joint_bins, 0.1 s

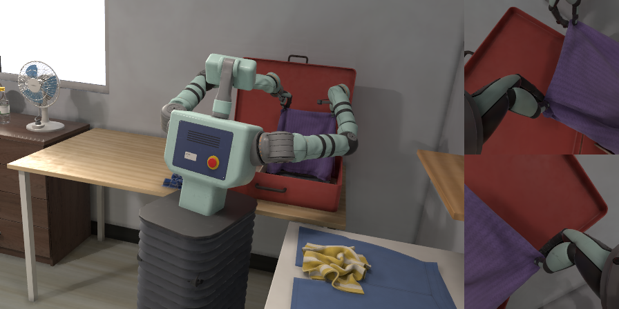R joints 83 53 -30 77 79 -77 39, 717 -219 343, 37 11 -92, 88 26 39, 0, tips 11 36 102, 14 49 104, 3 49 104. L joints 122 40 -84 82 84 -77 78, 653 -4 343, 37 11 -92, -89 33 -32, 0, tips 14 -38 102, 14 -50 105, 4 -46 103. Torso joints 186. Base. Camera -1223 -791 748, 83 47 -31, 51 -86 8

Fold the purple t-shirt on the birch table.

125 130 127 132 132 124 131 0 128 128 128 128 128 128 128 128 128 128 129 125 133 130 129 133 0 128 128 128 128 128 128 128 128 128 129 128 128 128
